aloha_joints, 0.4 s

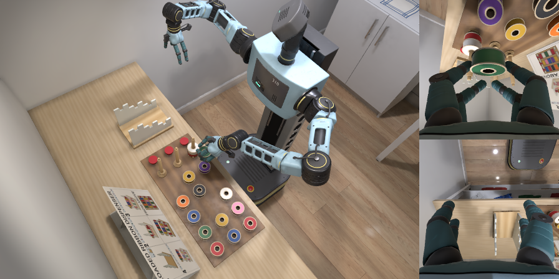R joints -63 73 89 122 97 -115 -73, 296 -453 288, 0 0 -100, 0 100 0, 112, tips 19 -66 131, 19 66 131, -19 66 131, -19 -66 131. L joints 103 43 -114 120 -113 36 125, 470 14 175, 37 -52 -77, 82 57 0, 50, tips 19 32 131, 19 -34 131, -19 -12 127, -19 12 127. Torso joints 693. Base. Camera 860 524 1333, -33 -40 -86, -81 59 4
[1.790, 0.745, -1.991, 2.099, -1.964, 0.632, 2.177, 0.44, 0.019, 0.032, 0.131, 0.019, -0.034, 0.131, -0.019, -0.012, 0.127, -0.019, 0.012, 0.127, -1.092, 1.278, 1.546, 2.134, 1.695, -2.010, -1.270, 1.00, 0.019, -0.066, 0.131, 0.019, 0.066, 0.131, -0.019, 0.066, 0.131, -0.019, -0.066, 0.131, 0.693, 0.000, 0.000, 0.000]

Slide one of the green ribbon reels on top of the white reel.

[1.849, 0.501, -1.879, 1.964, -1.803, 0.704, 2.186, 0.31, 0.019, 0.024, 0.130, 0.019, -0.020, 0.129, -0.019, -0.020, 0.130, -0.019, 0.020, 0.130, -1.092, 1.279, 1.546, 2.135, 1.696, -2.010, -1.269, 1.00, 0.019, -0.066, 0.131, 0.019, 0.066, 0.131, -0.019, 0.066, 0.131, -0.019, -0.066, 0.131, 0.694, 0.000, 0.000, 0.000]
